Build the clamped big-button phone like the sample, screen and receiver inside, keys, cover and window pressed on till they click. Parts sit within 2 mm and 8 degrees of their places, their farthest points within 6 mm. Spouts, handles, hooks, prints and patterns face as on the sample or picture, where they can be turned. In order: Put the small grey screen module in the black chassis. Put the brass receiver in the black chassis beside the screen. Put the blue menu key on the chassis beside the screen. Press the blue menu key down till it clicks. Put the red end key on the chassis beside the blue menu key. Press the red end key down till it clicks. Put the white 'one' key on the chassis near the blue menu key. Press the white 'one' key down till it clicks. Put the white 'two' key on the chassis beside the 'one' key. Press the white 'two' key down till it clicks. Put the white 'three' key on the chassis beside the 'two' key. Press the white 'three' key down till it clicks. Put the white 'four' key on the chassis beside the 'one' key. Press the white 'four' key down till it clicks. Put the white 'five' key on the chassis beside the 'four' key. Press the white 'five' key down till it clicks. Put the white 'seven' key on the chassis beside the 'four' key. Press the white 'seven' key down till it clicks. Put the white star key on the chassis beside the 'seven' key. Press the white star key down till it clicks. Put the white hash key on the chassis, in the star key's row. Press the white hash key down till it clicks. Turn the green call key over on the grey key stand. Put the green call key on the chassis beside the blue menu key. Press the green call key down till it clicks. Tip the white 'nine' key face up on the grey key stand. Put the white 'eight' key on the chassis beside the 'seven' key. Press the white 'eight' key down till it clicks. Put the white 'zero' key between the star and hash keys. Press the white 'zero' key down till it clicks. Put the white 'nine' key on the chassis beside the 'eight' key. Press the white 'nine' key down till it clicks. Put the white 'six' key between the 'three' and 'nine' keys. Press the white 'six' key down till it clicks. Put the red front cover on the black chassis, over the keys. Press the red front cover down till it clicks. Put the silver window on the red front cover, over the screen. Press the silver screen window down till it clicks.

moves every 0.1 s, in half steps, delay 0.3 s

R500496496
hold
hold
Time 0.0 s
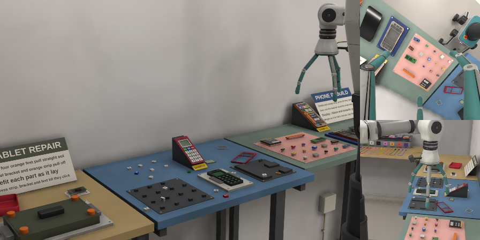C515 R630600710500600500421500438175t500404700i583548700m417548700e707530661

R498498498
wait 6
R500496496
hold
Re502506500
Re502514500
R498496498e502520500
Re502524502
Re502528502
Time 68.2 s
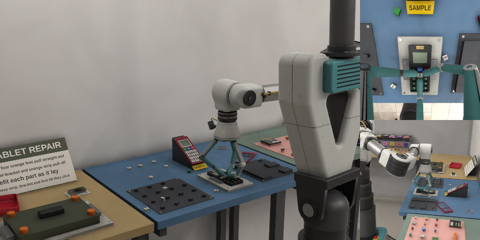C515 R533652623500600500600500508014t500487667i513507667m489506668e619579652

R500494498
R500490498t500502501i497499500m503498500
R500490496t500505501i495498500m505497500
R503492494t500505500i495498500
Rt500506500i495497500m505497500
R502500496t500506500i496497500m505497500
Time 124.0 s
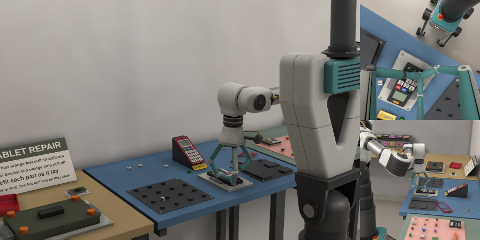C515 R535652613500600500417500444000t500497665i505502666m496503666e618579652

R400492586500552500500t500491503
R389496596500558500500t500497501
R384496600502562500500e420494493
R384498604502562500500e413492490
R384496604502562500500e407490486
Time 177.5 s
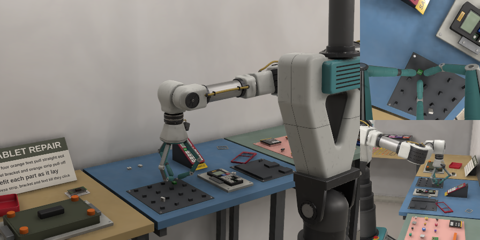C515 R491652618500600500553500415021t500483668i515509668m485509668e579574646

R500508498500494500500
R502512498500494500500
R502514498
R500512498
R500510498500498500500
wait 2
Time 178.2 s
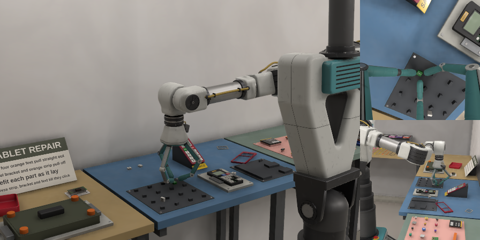C515 R491654619500600500556500417022t500483668i515509668m485509668e579575646

hold
Rt500503500i497498500m502498500
Rt500505500i495497500m504497500
Rt500505500m504497500
Rt500505500i495497500m505498500
Rt500505500i495497500m505498500
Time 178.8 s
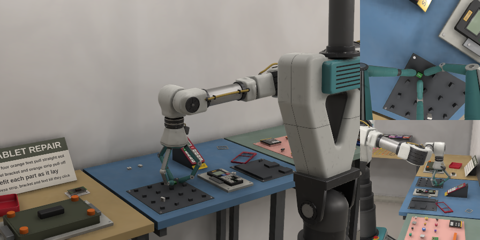C515 R492656619500600500556500417021t500484668i515508668m485509668e579575646

Rt500502500i499500500m501500500
Rt500501498i498499498m502499498
hold
hold
Rt500501500
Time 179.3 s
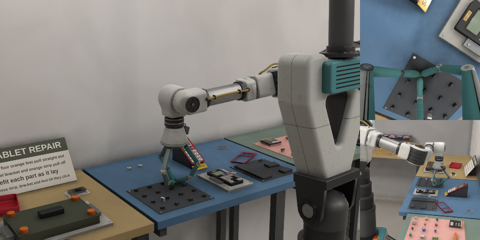C515 R492655619500600500556500417009t500491668i510506669m489506669e579575646

hold
hold
R500486498
R502474498500504500500
R514458500500520500500
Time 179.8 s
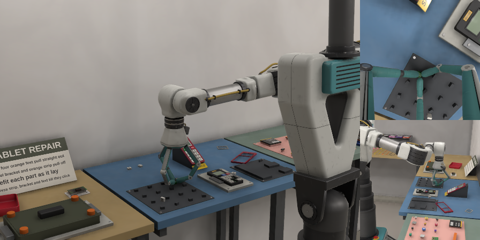C515 R492656619500600500556500417009t500490667i509505668m490506667e579575646

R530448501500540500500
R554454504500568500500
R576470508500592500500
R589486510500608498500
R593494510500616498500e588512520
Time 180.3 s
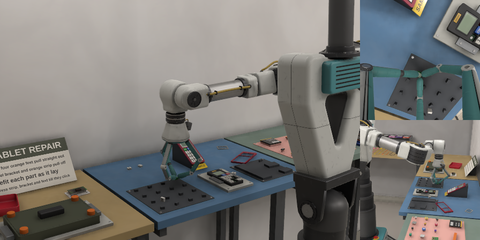C515 R493651619500600500549500413009t500490667i509505668m490506667e581573647

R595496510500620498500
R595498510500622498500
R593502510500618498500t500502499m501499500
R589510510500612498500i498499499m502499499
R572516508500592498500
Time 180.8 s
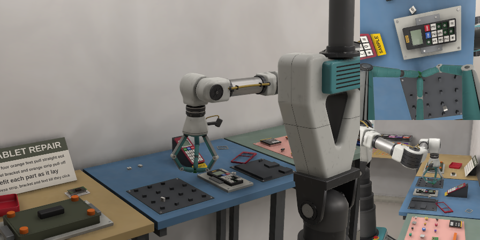C515 R510647621500600500482500402009t500490667i509505668m490506667e596575651

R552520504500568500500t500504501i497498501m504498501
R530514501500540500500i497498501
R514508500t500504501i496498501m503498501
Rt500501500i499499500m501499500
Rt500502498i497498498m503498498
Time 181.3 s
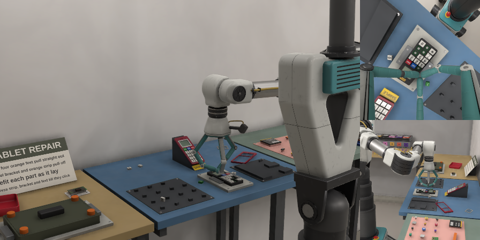C515 R526649624500600500423500437003t500493667i507504667m493504666e612579652

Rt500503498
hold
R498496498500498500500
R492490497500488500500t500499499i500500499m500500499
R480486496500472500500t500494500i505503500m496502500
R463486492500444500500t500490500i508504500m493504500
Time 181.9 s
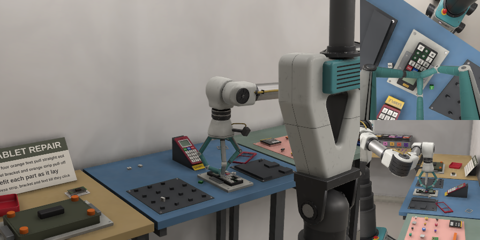C515 R528651624500600500418500443000t500495668i505503668m494503668e615580652

R447492490500420500500i507504500m493504500
R435502489500402500500
R433512489500396500500
R443520490502410500500
R457520491502432500500
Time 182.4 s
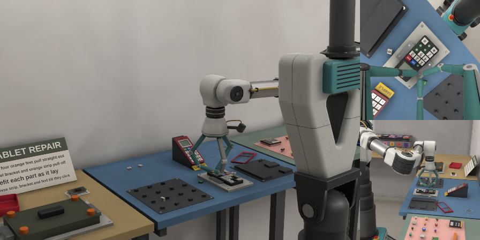C515 R522649623500600500439500421017t500485668i513507668m487507668e610579652

R475516493502460502500
R488508497500480502500
hold
R500500498500498500500
hold
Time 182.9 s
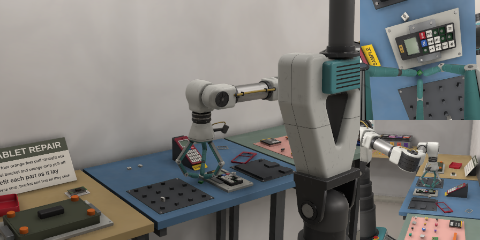C515 R512653622500600500485500401018t500485668i513508668m486508667e599578651

hold
R500504496t500498500i502501500m499501500
R500508496
R498514496i501501500
R498514496
R498512496
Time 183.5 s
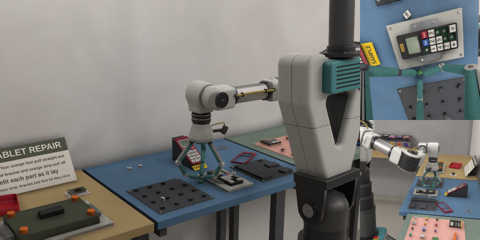C515 R512653622500600500486500401020t500484668i514508668m486508667e599578651

R500508498
R500504498
hold
hold
Rt500503500i498498500m502498500
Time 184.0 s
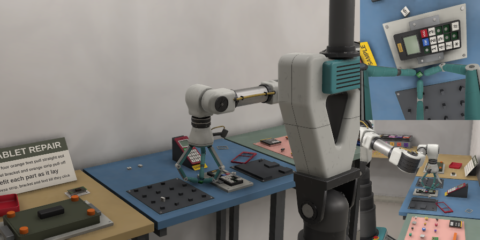C515 R512656621500600500486500401021t500483668i515509668m486509668e599580650

Rt500505500i496497500m504497500
Rt500505500i496497500
Rt500505500i495498500m504498500
Rt500505500i495498500m505498500
Rt500505500i495498500m504498500
Rt500501499i499499499m501499499
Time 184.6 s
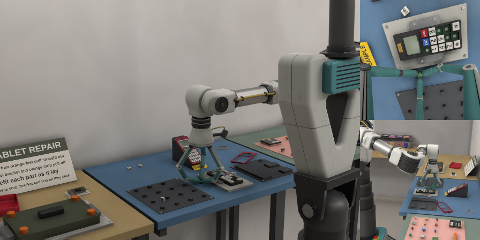C515 R512656622500600500486500401011t500488668i510506668m490506667e599580650

Rt500502498i498498497m503499497
hold
Rm503499498
Rt500501499i498499499
hold
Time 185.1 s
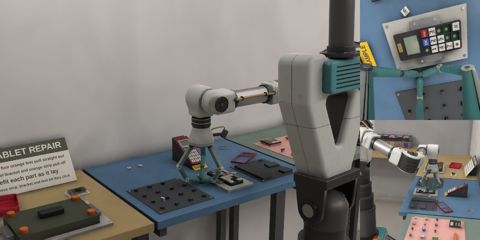C515 R512656622500600500486500401009t500490667i509506668m490506668e599580650

hold
R500488498
R500478498500498500500
R506462499500486500500m502498499
R514456500500468500500
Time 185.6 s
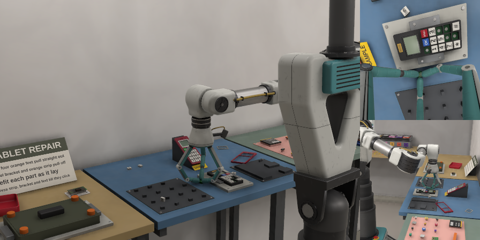C515 R512656621500600500486500401009t500490667i509506667m490506667e599580650

R528460501500444500500e527464515
R540474502500420500500e539464514
R548486505500404500500
R554494506500394500500
R552496506500394500500
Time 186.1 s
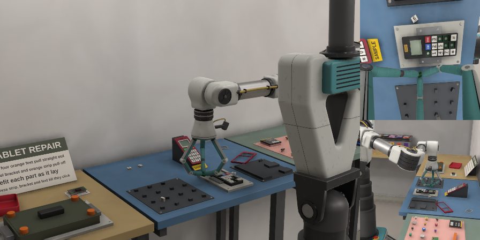C515 R515650622500600500505500400009t500490667i509506667m490506667e601576652

R550500503500400498500
R540506502500420498500
R528510501500442500500
R516508500500466500500
R508504499500482500500
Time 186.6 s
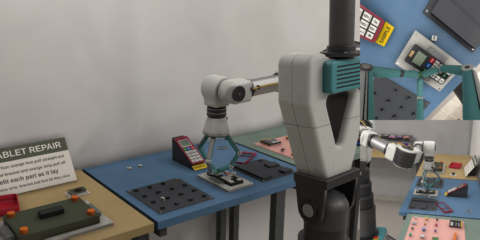C515 R525649623500600500567500426009t500490667i509506667m490506667e610571654

R502500498
hold
hold
hold
R496502498502482500500
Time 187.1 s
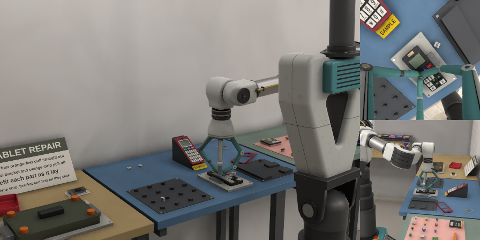C515 R528651624500600500581500442009t500490667i509506667m490506667e614571654

R496506498502468500500
R496508498502468500500
R496506498500478500500
R498502498500490500500
hold
Rt500501500i499500500m501500500
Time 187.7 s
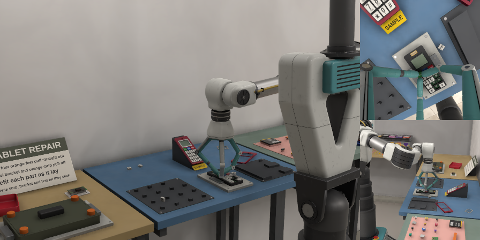C515 R527652624500600501588500453009t500490667i509506667m490506667e613571654

Rt500499500i501500500m500501500
Rt500498500i501501500m499501500
Rt500497500i502501500m498501500
Rt500496500i503502500m496502500
Rm497501500
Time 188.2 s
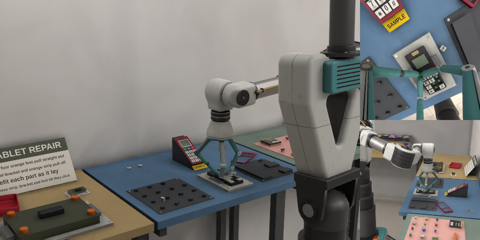C515 R527652624500600500590500456009t500490667i510506668m490506668e613571654

Ri502501500
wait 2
R500490498t500499501
R500484498
R500484498t500499500
Rt500503500i498498500m503499500
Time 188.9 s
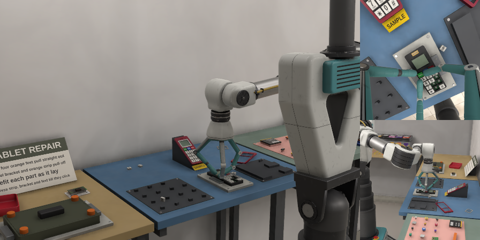C515 R527652624500600500590500456018t500485667i513508668m486507668e613571654

R502496496t500505500i496497500m505498500
R504498496t500505500i496497500m505498500
Rt500505500i495498500m505497500
R502500496t500505500i495498500m504497500
R500504496t500505500i495498500m504497500
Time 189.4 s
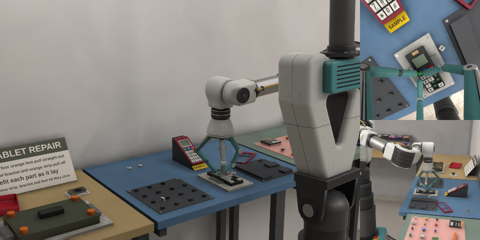C515 R527650624500600500590500456013t500487668i511506668m489507668e613570654

R500508496t500505500i496497500m505497500
R498508498t500503498i497498498m503498498
R498506498t500505497i495496496m506497496
R498502500500498500500t500504498i496497497m504498497
R498500500500494500500
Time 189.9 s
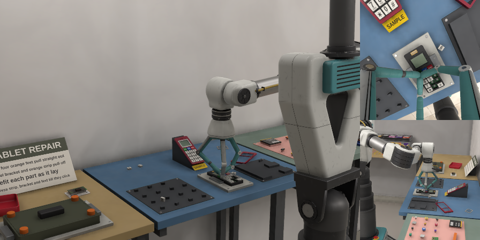C515 R528651624500600500590500456000t500494668i505504668m494503668e614570654

R498500500500492500500
R498500502500492500500t500503498
R498500500500494500500
hold
R498494498
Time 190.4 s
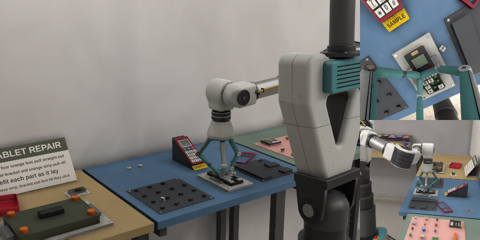C515 R527652624500600500591500458000t500495668i505503668m495503668e613571654

R500488498t500506497i492495496m508496496
R500488496t500501498i496498497m504498497
R503488494t500493500i504502499m496503499
Rt500488501i509505500m491506500
Rt500489501i510505501
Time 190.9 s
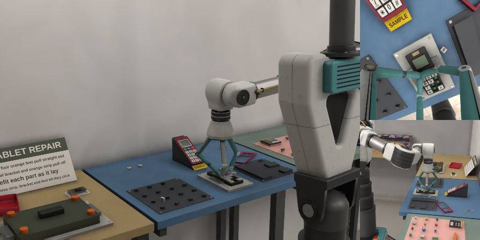C515 R527652624500600500592500460000t500495667i505503668m495503668e613570654

hold
Rm498501500
hold
hold
R502498500506492501500t500499500i501501500m499501500
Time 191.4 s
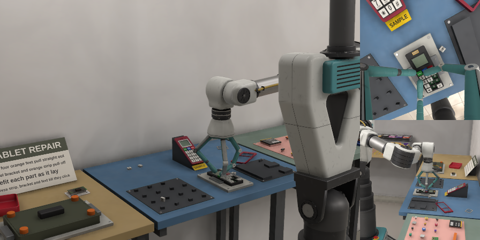C515 R528650624500600500592500460021t500483668i515508668m486508668e613570654

R504498502512484501500
R506498505516478504500
R506498505518478504500
R504502504514484502500
R502504500508490501500
R500506498
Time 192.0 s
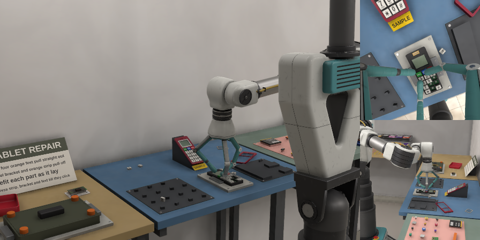C515 R528651625499600504594502466024t500481668i516509668m485509668e614570654

hold
R500500500
R498498504
R495498506
R493498505
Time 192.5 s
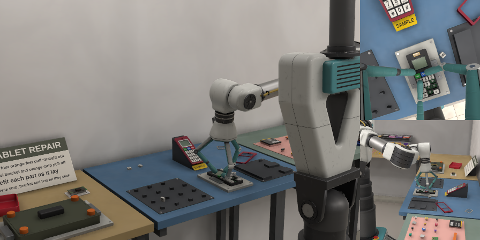C515 R528651626497599510596505473024t500481668i516509668m484509668e614570654

hold
R498496500
R500492496
R501486494498500500500
R500490486490500497500
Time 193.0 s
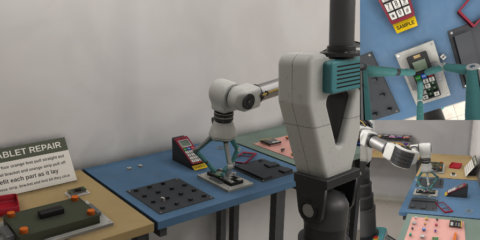C515 R528652627497599510596505473024t500481668i516509668m484509668e614570654

R496494481481500494500
R496500483
R497500490488500497500
R499498492494500499500
hold
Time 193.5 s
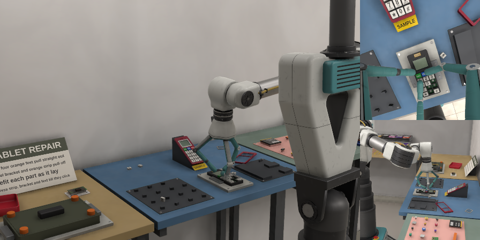C515 R528650625499600506596503473024t500481668i516509668m484509668e613569654

hold
hold
hold
R500496498t500503500i497498500m503498500
Rt500505500i495497500m504497500
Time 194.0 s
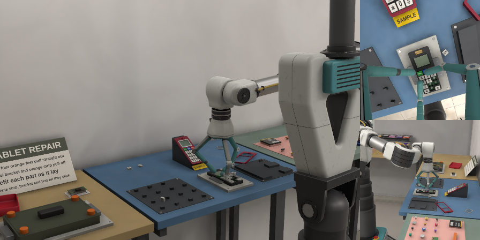C515 R528651624500600500596500473024t500481668i516509668m484509668e613569654

Rt500505500m504497500
R500498498t500505500i495497500m505497500
Rt500505500i495497500m505497500
Rt500505500i495497500m505497500
R500500496t500505500i495497500m505497500
R500504496t500505500i495497500m505497500e504494502
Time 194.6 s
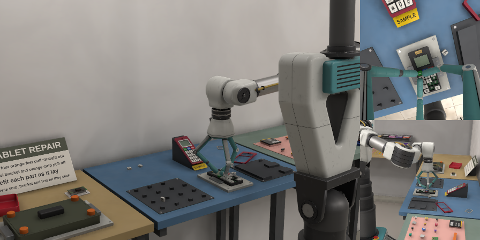C515 R528650624500600500596500473010t500488668i510506668m490506668e613569655

R500508496t500505500e504498500
R500508498t500503498i496498497m504498497
Rt500504497i495497496m505497496
R498502498
R496502500
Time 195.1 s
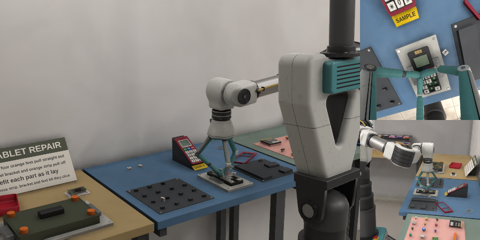C515 R528652624500600500596500473000t500494669i505503669m495503669e613569655

hold
R496500500t500507496i491496495m509495495
Rt500514491i482490488m518490488
Rt500521485i474486480m525485480
R498494498t500521484i474485479m525485479
